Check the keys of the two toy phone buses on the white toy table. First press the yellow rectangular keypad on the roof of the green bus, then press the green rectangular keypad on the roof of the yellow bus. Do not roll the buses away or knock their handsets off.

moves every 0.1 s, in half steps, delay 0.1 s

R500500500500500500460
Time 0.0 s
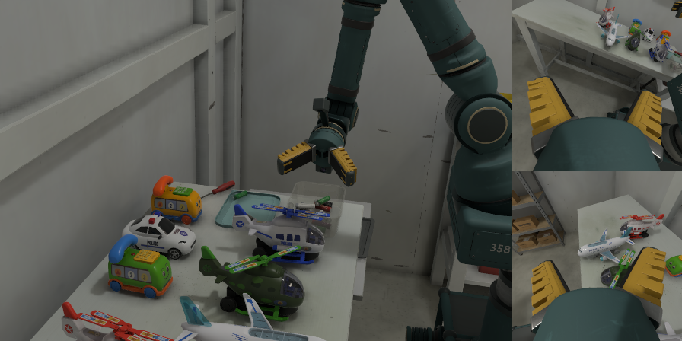C524 R528605484467531411406499535087e562507521 L643620397407537508504490599087e714526420

R486506500501504496460
R464514502506512487460
R444522503509518480500
R430526503512524476460
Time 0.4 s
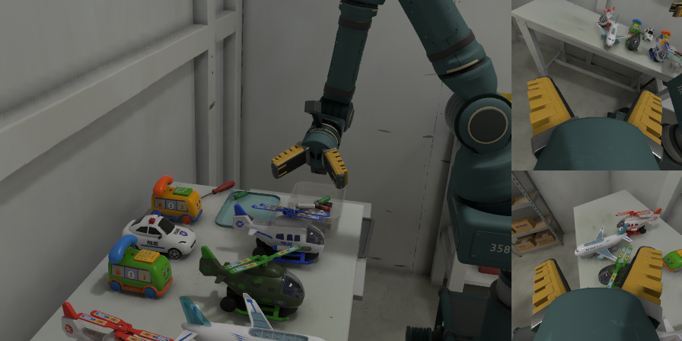C524 R522608484463537415409505541065e561508520 L643620397407537508504490599087e714526420

R424526504516528475460
R424526504517530477460
R422526504517530479469
R424526504517530481500
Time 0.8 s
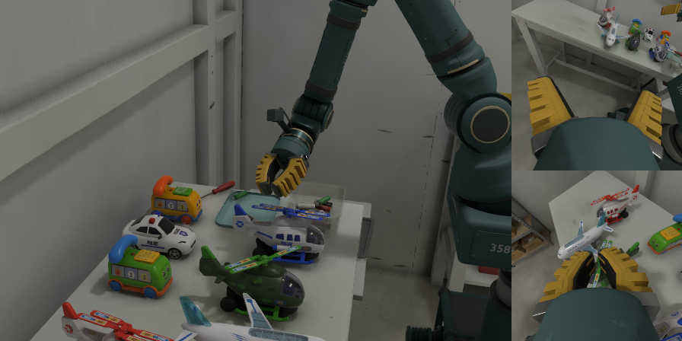C524 R508613485456551426419514557000e560509519 L643620397407537508504490599087e714526420

R423526502520532483500
R426526504520534483500
R428528505518534485500
R430528505518534487500
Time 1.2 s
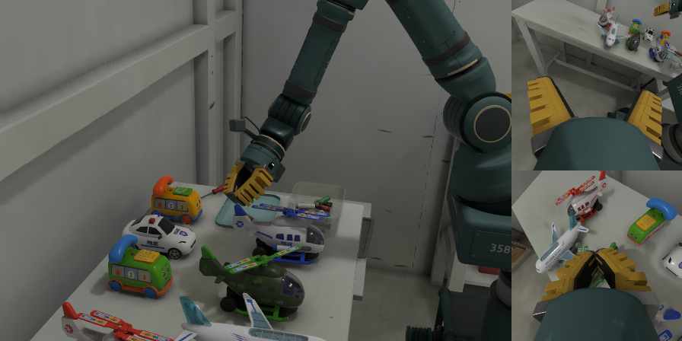C524 R492618486449565444436515575000e556511516 L643620397407537508504490599087e714526420

R430530505518536489500
R432530505519536491500
R438532508517536493500
R441534509517536493500
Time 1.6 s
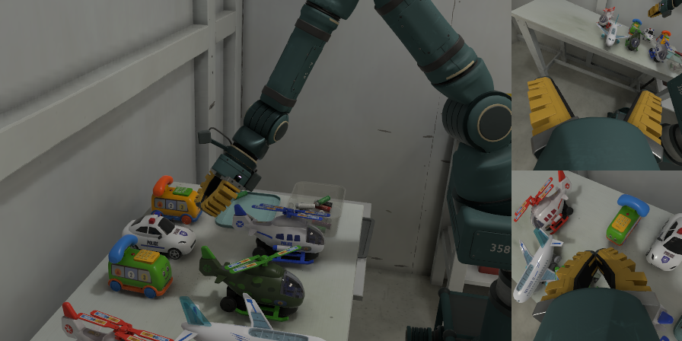C524 R476626488443576469461508592000e549517511 L643620397407537507504490599087e714526420

R447532509515534494500
R456526505512528496500
R470516505510520498500e490520439
R483508505506512499500e497512454
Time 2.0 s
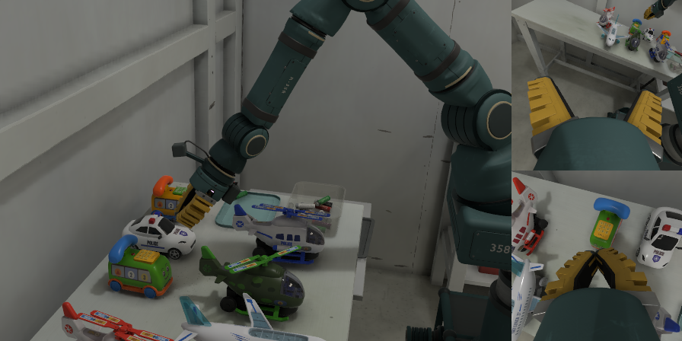C524 R467631489442580486479502598000e544522502 L643620397407537507504490599087e714526420

R492504501e500506474
Re500502490
R500500500
hold
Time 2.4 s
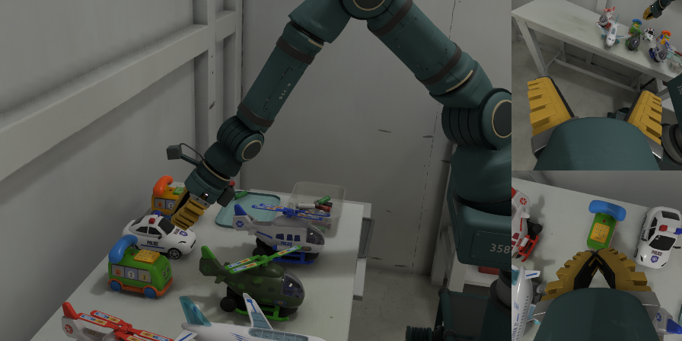C524 R466632489442581489483501599000e544523496 L643620397407537508504490599087e714526420

hold
R477506498
R442516495
R422536492
R422552492
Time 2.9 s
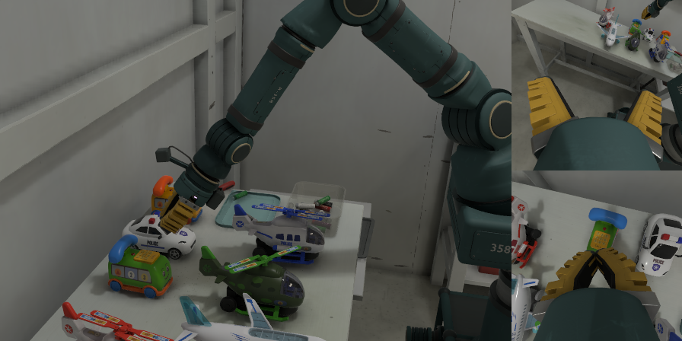C524 R458634488442580489483500598000e541527497 L643620397407537508504490599087e714526420

R444558493500500502500
R469556497
R489546498
R498532500
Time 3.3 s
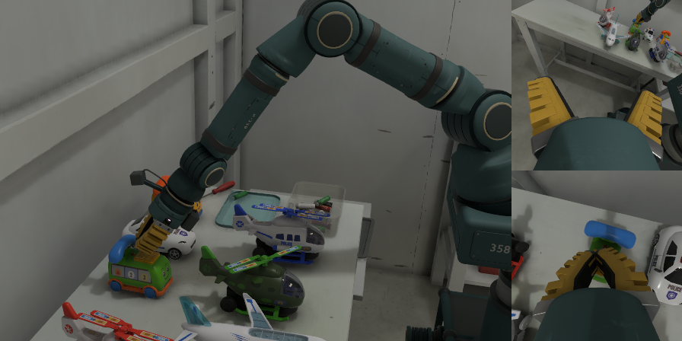C524 R448646488441580490483500598000e531540498 L643620397407537508504490599087e714526420

R500522500
R500518498
R502516498
hold
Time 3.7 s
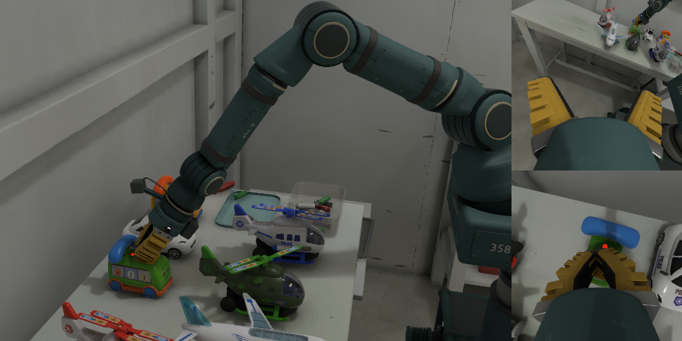C524 R448649488441580490483500599000e530544496 L643620397407537508504490599087e714526420

hold
hold
R502490500500500498500
R505466505497502496500
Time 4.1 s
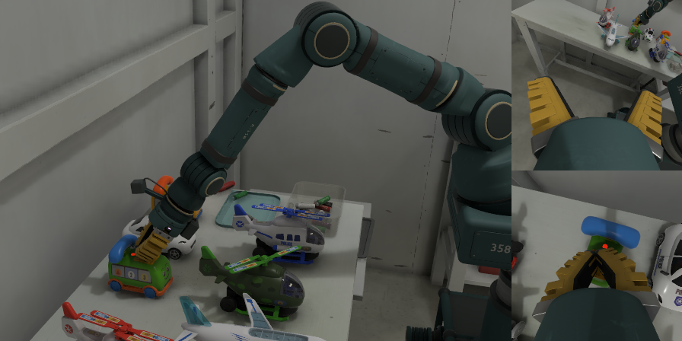C524 R448648488441580489483500599000e530543496 L643620397407537508504490599087e714526420

R514436526498506498500
R528422550496510499500
R538436573496514499500
R539456593498518498500
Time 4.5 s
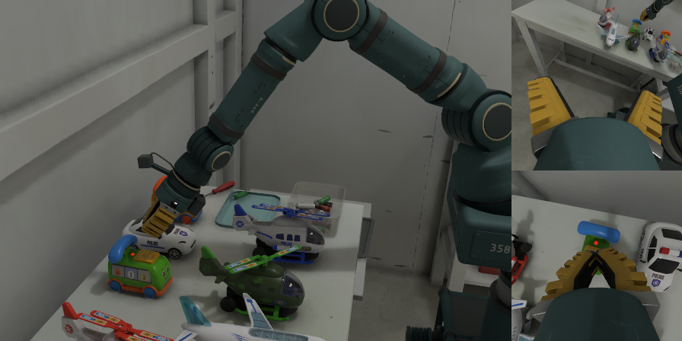C524 R452636494441580491488503599000e534534502 L643620397407537508504490599087e714526420

R541474603498520500500
R541484603500520500500
R539492605500520500500
R537496607500520500500
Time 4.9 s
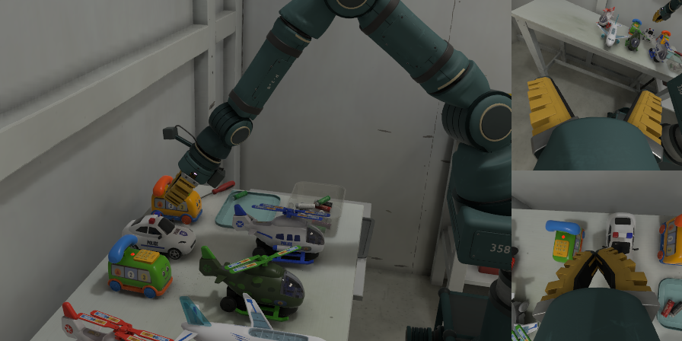C524 R461631515440580499502503600000e541525509 L643620397407537508504490599087e714526420

R536500610502520500500
R535502606502518502500
R533508606504518501500
R531512604504518501500
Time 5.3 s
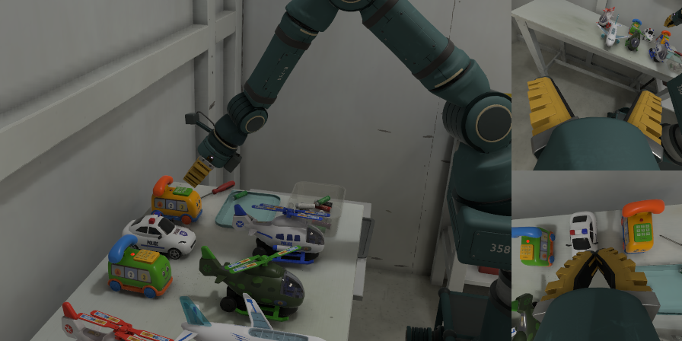C524 R469631538440580508516503599000e543523515 L643620397407537508504490599087e714526420

R524516589504518501500
R517516570502514502500
R509512545502508502500
R504508526502504500500
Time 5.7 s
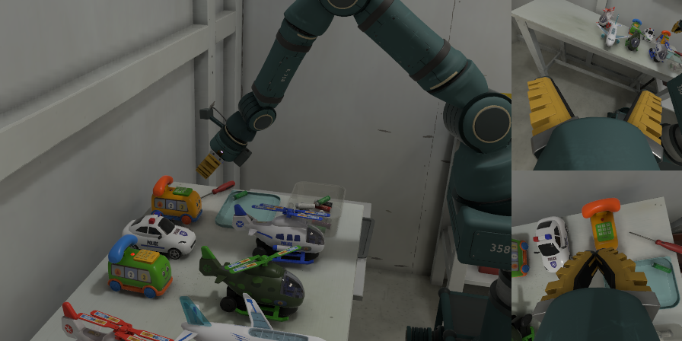C524 R474634555441579516527501596000e541525519 L643620397407537508504490599087e714526420

R501504508
hold
hold
R470506513
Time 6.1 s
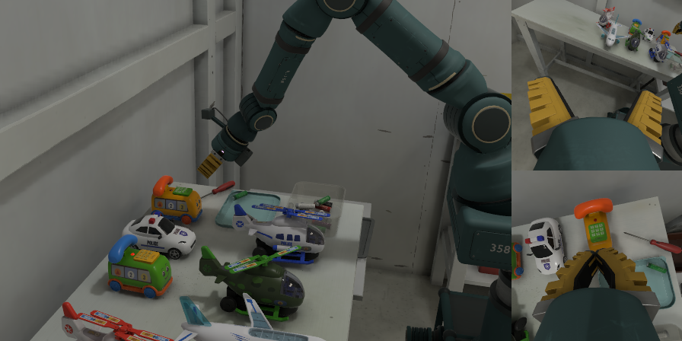C524 R475635557441579517528500596000e541526520 L643620397407537508504490599087e714526420

R439516524
R428532530
R436542529
R456544519
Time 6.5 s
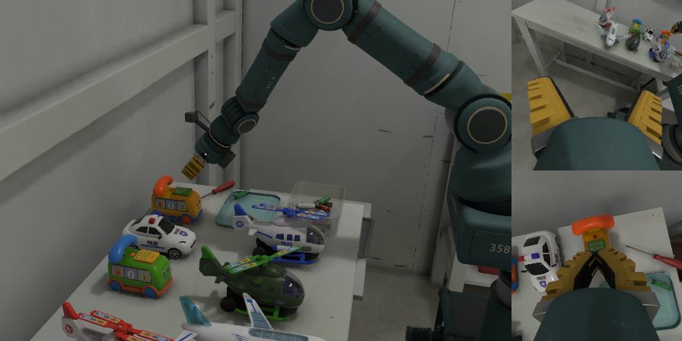C524 R463640562441579517528500596000e536532524 L643620397408537508504490599087e714526420

R475542510500500502500
R490536502
R498528498
R500520500e492514499
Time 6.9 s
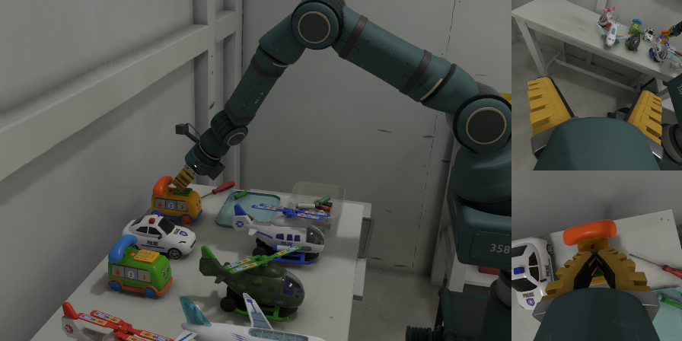C524 R458648564441579517528500596000e530543526 L643620397407537508504490599087e714526420

R500514500
hold
R500510500
hold
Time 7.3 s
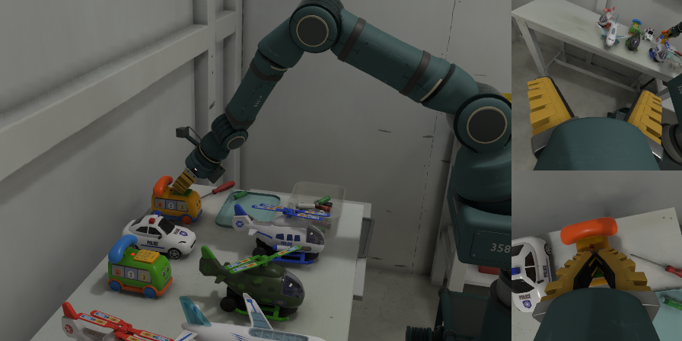C524 R458649564440578517528500596000e530544527 L643620397407537508504490599087e714526420

hold
hold
R502488500
R506466499502500498540
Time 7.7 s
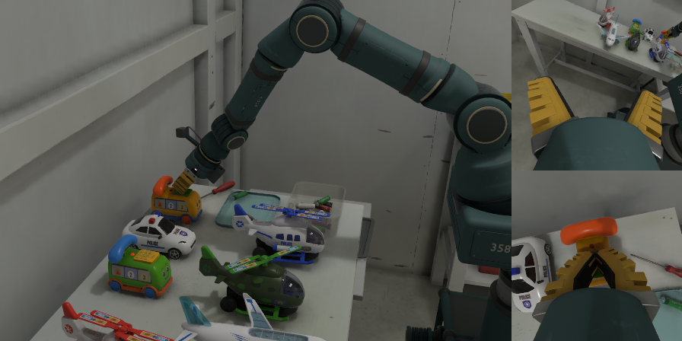C524 R458649564440578517528500596000e530544527 L643620397407537508504490599087e714526420

R514434496500500500540
R527416494500500500540
R541412489500500500540
R552420486500500500540
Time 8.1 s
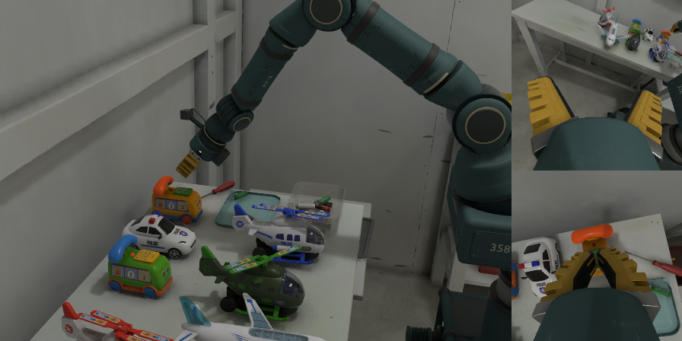C524 R462635563440578517528500596014e536533527 L643620397407537508504490599087e714526420

R558436485500500500540
R558448485500500498540
R550464486500500498540
R539478490500500500539
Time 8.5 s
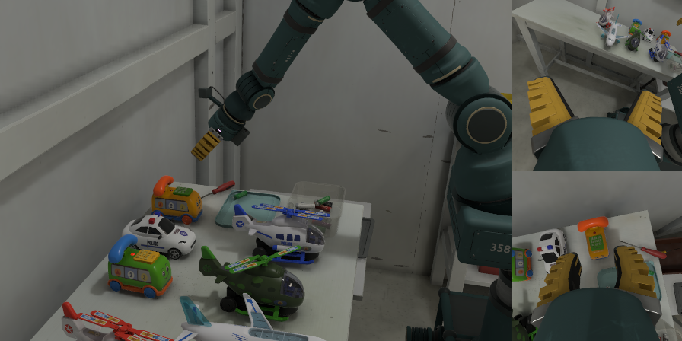C524 R474622560441579517528500596059e548519525 L643620397407537508504490599087e714526420

R521490493
hold
hold
hold
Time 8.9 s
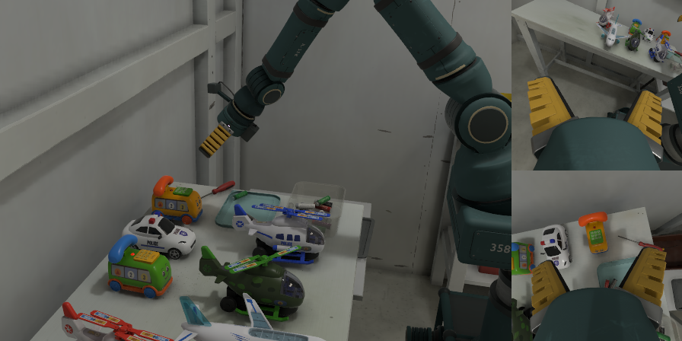C524 R478620559440578517528500596087e552515523 L643620397407537508504490599087e714526420

hold
hold
hold
hold
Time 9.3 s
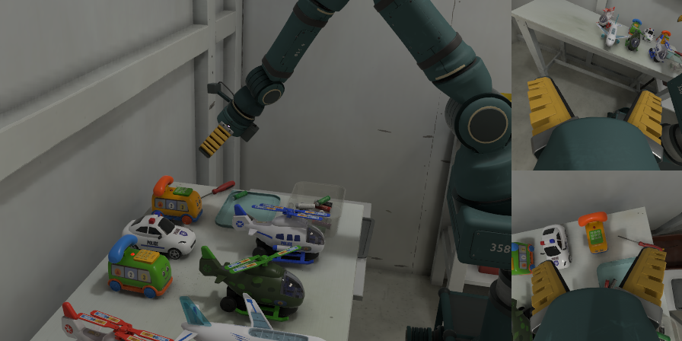C524 R478620559440578517528500596087e552515523 L643620397407537508504490599087e714526420

hold
hold
hold
hold
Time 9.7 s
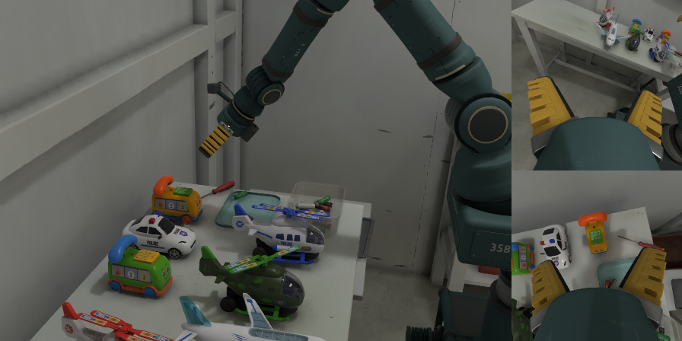C524 R478620559440578517528500596087e552515523 L643620397407537508504490599087e714526420

hold
hold
hold
hold
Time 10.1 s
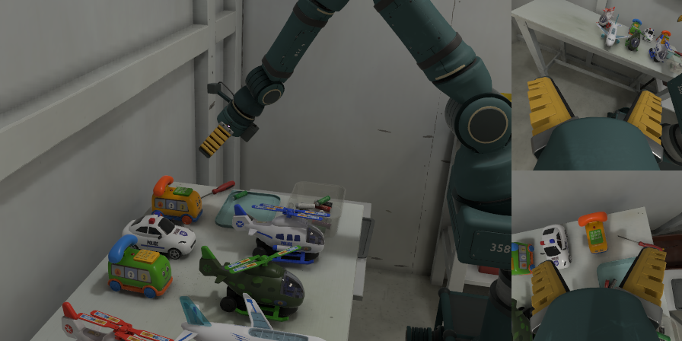C524 R478620559440578517528500596087e552515523 L643620397407537508504490599087e714526420

done
